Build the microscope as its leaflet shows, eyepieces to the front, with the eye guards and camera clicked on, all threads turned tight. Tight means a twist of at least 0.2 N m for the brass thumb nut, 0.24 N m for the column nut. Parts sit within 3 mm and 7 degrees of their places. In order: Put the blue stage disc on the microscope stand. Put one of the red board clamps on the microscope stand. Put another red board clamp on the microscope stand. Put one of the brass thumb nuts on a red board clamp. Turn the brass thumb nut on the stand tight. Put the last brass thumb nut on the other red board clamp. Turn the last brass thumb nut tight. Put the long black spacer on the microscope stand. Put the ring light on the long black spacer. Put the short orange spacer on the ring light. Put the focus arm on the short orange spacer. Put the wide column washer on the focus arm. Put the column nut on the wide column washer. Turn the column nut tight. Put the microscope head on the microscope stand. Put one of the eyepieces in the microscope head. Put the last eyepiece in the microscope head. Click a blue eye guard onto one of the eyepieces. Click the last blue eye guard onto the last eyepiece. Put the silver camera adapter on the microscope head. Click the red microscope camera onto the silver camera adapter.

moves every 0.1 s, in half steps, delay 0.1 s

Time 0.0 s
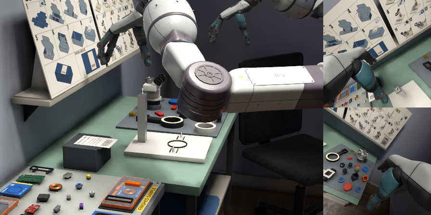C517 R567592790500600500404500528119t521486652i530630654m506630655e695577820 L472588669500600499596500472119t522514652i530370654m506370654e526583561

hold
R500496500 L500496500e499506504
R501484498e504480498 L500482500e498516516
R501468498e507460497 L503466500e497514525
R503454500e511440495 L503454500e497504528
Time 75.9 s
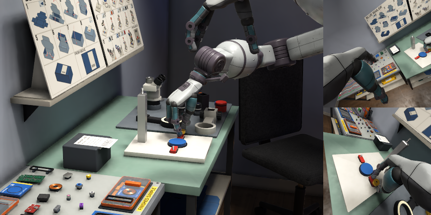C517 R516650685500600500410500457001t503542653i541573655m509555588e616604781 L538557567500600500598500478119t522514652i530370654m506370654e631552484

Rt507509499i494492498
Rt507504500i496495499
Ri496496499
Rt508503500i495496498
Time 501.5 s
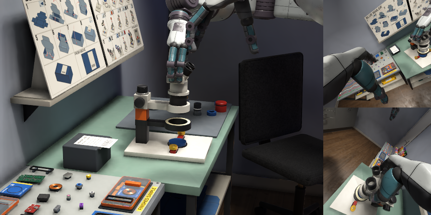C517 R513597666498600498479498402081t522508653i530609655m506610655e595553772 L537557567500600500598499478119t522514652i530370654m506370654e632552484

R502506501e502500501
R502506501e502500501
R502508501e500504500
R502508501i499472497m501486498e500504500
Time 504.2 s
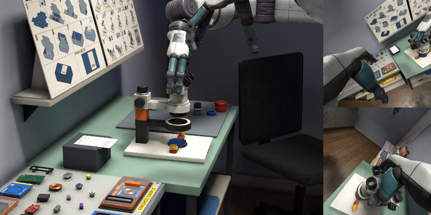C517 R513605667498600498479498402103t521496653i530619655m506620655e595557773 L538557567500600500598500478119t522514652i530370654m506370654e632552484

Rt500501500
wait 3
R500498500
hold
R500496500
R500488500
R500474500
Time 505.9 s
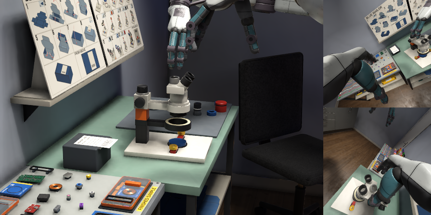C517 R514585667498600498479498402102t521497653i530619655m505619655e595547772 L538557567500600500598500478119t522514652i530370654m506370654e632552484

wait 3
Rt500498500i500502500m501501500
Rt500495500i502505500m501504500
Rt500492499i503508499m502508500
Rt500492499i503508499m503509500
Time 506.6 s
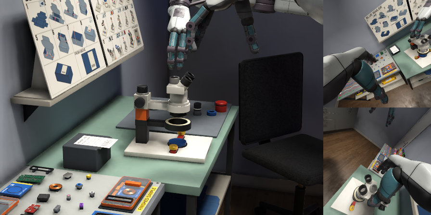C517 R514586667498600498479498402104t521496653i530621655m506620655e595547772 L538557567500600500598500478119t522514652i530370654m506370654e632552484

Rm502507500
hold
hold
hold
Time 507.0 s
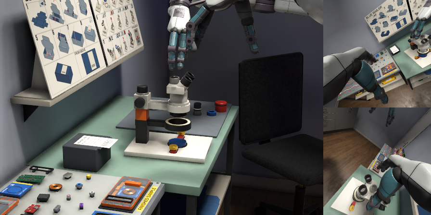C517 R514586667498600498479498402119t521486652i533630654m509630655e595547772 L538557567500600500598500478119t522514652i530370654m506370654e632552484

R504480515t500507502i500498501m500498500
R508464530500502500500t500510502i500494501m500494500
R514468559500504500500t500512501i500492501m500491500
R519494583501506498500t500511500i500491500m500490500e546500556
R522518607501508498500t500509500i500491500m500490500e561508569 Le500500500
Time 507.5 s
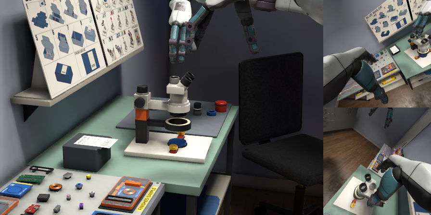C517 R515581673498600498478498402107t521497654i533624655m509625655e598546776 L537557567500600500598500478119t522514652i530370654m506370654e632552484

R526534618500510500500t500509500i500490500m500490500e569514572
R527546623500512500500t500510500i500490500m501489500e578524576 Le503494500
R530558623501512498500t500510500i500489500m501489500e579534572
R529568620501512496500t500509500i500489500m500489500e578536563 Le494508501
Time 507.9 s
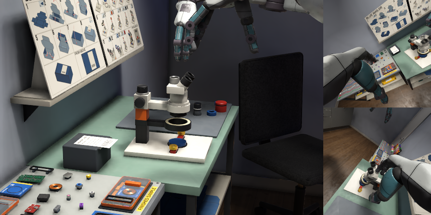C517 R520586696498600498471498404082t521509654i533611655m509611655e612548791 L537556567500600500598500478119t522514652i530370654m506370654e632551484

R526564618501514498500t500508500i500489500m500489500e580528557
R526570615501514498500t500508500i500490500m500489500e577526551
R527580613501514498500t500508500i500495500m500495500e578534546
R525580612501512498500t500502500i500495500m500495500e571530539
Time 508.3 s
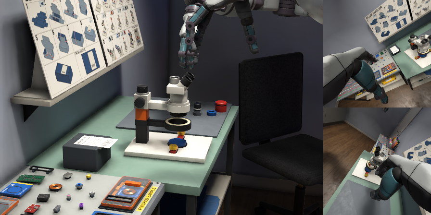C517 R526601720499600499462499407056t521520654i533597655m509597655e628555803 L537557567500600500598500478119t522514652i530370654m506370654e632552484

R523582608501512498500t500502500i500496500m500496500e567526534
R524590601501512498500t500503499m500497499e563530528
R521592591500512500500t501516497i500492499m500492498e555530523
R517590576500508500500t500501500i500499500m500499500e541526515
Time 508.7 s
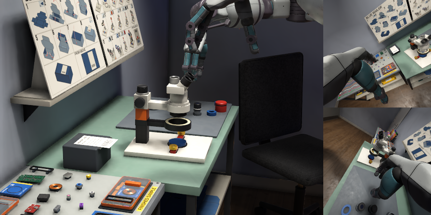C517 R531618742500600499454499411047t521524654i533591655m509591654e642562810 L538557567500600500598500478119t522514652i530370654m506370654e632552484

R514586559503506500500m500501501
R509572536
R504560518
R502534504500500500500m500501500
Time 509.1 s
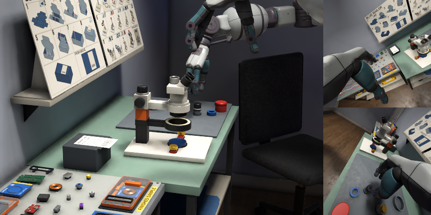C517 R534635755500600500450500413043t521526653i533590655m509590655e649567813 L538557567500600500598500478119t522514652i530370654m506370654e632552484

R500512500
hold
hold
R499512502
R499524504
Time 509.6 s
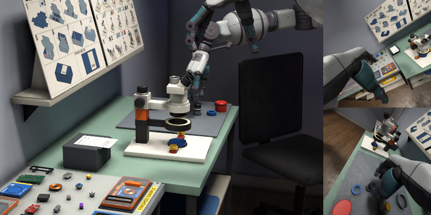C517 R534639756500600500450500413045t521525654i533590655m509591655e649569812 L538557567500600500598500478119t522514652i530370654m506370654e632552484

R500534503
R500534503
R502532501
R500522500e498502499
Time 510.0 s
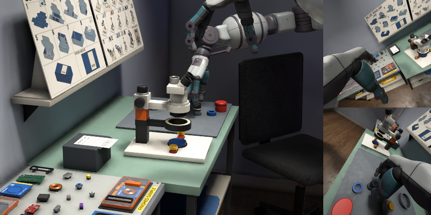C517 R534645756500600500450500413045t521525654i533590655m509591655e649571812 L537557567500600500598500478119t522514652i530370654m506370654e632552484

R498510499
R500504500
hold
hold
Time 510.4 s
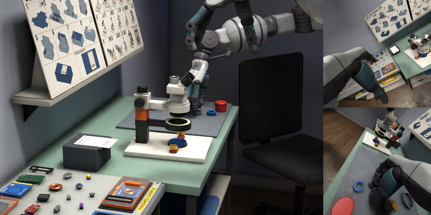C517 R534648756500600500450500413045t521525654i533590655m509591655e648572812 L538557567500600500598500478119t522514652i530370654m506370654e632552484

Rt500503500i500498500m500498500
Rt500506500i500495500m500495500
Rt500506500i500494500m500495500
Rt500505500i500494500m500495500
Rt500505500i500494500m500495500
